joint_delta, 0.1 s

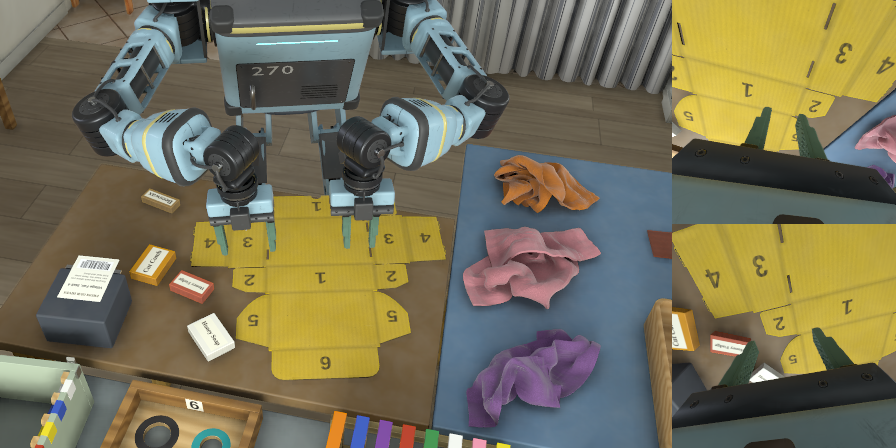R joints 112 26 -71 84 80 -99 59, 588 -126 92, 5 7 -100, 5 100 7, 76. L joints 113 19 -74 83 73 -98 58, 592 78 90, 13 -1 -99, 5 100 0, 35. Torso joints 344. Camera 1501 -100 1033, -71 10 -70, 12 99 2

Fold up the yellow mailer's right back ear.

R491496497493492509497500 L491494495490490510496495
